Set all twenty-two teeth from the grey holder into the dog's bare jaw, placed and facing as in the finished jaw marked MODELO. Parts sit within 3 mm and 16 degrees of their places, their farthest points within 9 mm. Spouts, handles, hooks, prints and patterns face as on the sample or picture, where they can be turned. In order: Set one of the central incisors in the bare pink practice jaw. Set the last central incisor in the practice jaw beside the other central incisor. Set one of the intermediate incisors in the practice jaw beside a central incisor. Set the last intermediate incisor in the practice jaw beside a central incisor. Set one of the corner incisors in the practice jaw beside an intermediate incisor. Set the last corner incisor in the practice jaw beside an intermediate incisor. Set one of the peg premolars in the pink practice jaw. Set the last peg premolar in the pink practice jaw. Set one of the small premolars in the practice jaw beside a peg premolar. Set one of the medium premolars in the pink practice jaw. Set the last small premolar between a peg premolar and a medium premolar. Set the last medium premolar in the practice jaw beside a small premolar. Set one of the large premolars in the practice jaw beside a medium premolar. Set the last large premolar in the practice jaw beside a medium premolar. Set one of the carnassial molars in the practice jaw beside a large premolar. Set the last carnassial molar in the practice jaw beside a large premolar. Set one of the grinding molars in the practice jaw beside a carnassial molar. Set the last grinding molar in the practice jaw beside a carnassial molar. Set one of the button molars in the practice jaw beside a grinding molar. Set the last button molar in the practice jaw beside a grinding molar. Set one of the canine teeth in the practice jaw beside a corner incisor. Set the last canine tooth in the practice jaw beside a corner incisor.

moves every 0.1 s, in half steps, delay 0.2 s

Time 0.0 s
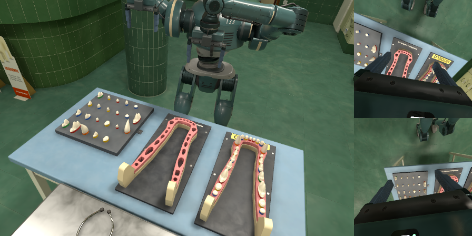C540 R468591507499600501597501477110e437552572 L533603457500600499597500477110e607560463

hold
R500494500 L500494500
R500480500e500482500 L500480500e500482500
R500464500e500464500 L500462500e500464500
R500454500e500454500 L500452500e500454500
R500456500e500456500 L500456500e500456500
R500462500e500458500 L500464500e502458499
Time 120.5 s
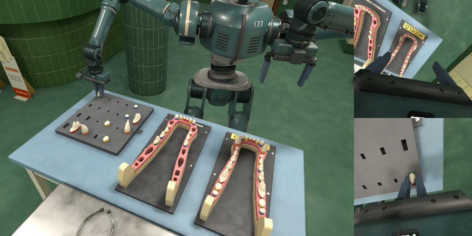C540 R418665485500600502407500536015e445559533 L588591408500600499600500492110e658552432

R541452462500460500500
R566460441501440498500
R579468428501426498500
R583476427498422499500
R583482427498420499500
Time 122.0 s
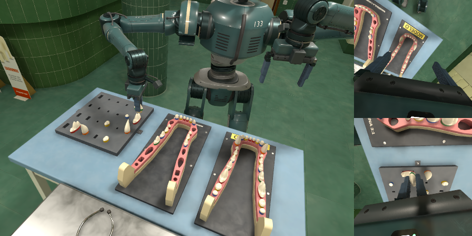C540 R473646435499600501490501401015e436588502 L588591408500600499600500492110e658552432

R584500425500420500500e544546392
R584502425500420500500
R583504424500420500500
R584510425498420499500
R583514427498420499500
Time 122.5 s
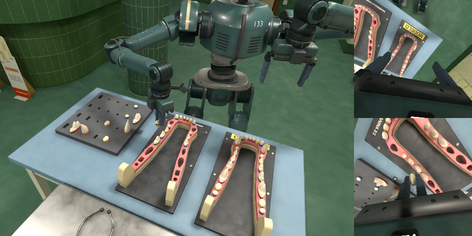C540 R496646414498600501560502420015e447603473 L588591408500600499600500492110e658552432

R576522431498426499500
R567530439498436499500
R543532460498458499500
R519528482497480500500
R505518494
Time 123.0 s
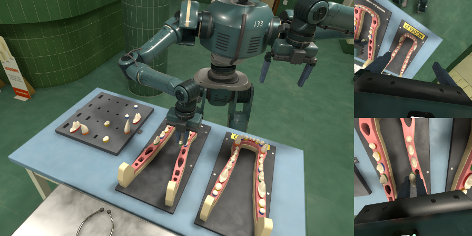C540 R516651396498600501596502474015e465607452 L588591408500600499600500492110e658552432

hold
hold
hold
R499510502500502500500
R499520502500504500500
R499528502
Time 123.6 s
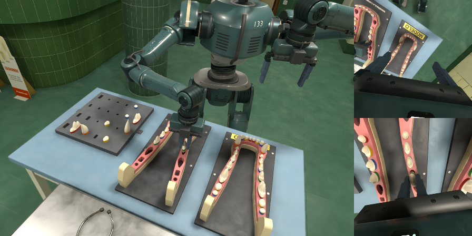C540 R517654395498600500598502478015e467609450 L588591408500600499600500492110e658552432

R500530500
R498524499
hold
hold
hold
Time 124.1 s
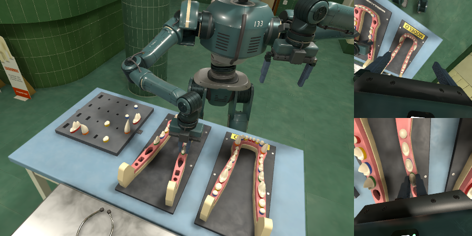C540 R517660395498600500597502477015e467611451 L588591409500600499600500492110e658552432

R499510502
hold
R499512502
hold
R499506502
R499502502503500500521
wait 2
R500498500
hold
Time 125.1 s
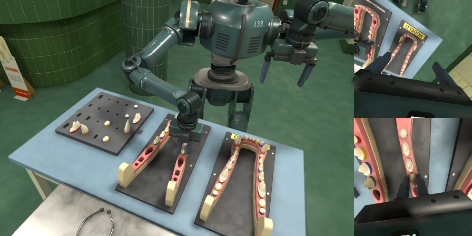C540 R517660395498600501597502477029e467611451 L588591408500600499600500492110e658552432

hold
R501498498
R501488498
R499474502
R491458508
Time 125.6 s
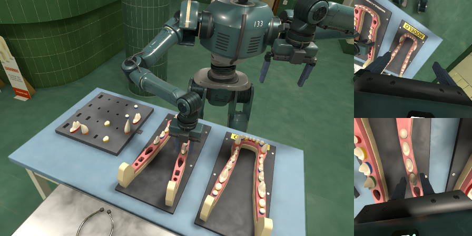C540 R517660395498600501597502477036e467610451 L588591408500600499600500492110e658552432

R479450518500502500500
R459458541500504500500
R439472561500506500500
R427486571500506500500
R425494573500506500500
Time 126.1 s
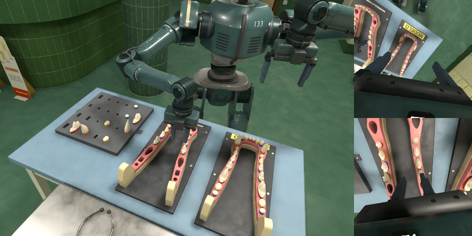C540 R508649403498600501597502474036e458606458 L588591408500600499600500492110e658552432

R425504573500506500500
R424508574502506501500
R424510574503506500500
R425514573501506498500
R425518573500506500500
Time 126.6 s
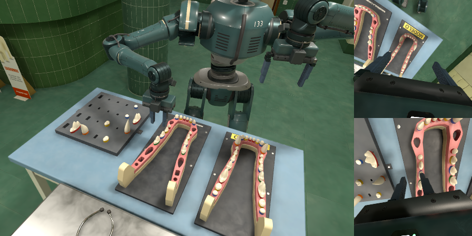C540 R488650423498600501595502469036e442599482 L588591408500600499600500492110e658552432

R425520573500506500500
R432524568502506501500
R441524558502504501500
R461524538
R480520520500502500500
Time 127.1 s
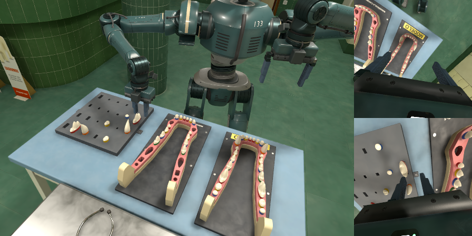C540 R471655440499600501593502464036e436588502 L588591408500600499600500492110e658552432

R491512508
hold
hold
hold
R501516498
R501530498
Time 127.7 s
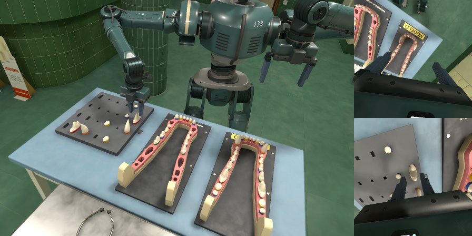C540 R467658444499600501593501463036e436583509 L588591408500600499600500492110e658552432

R500538500
R500536500
R500530500
R500520500
hold
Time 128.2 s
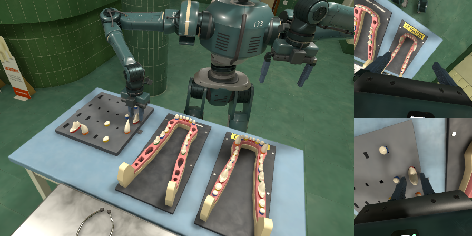C540 R467665443499600501593501463036e436585507 L588591408500600499600500492110e658552432

hold
R500500500
R500500500500500500464
hold
hold
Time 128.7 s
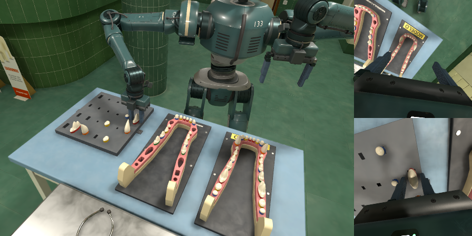C540 R467668443499600501593502463034e436586506 L588591408500600499600500492110e658552432

hold
hold
hold
R500492500
R500480500
R505460494
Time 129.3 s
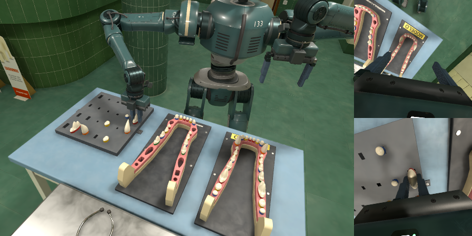C540 R467668443499600501593502463021e436586506 L588591408500600499600500492110e658552432

R510438485
R522426469500498500500
R539430449500496500500
R552442431500494500500
R557456423500494500500
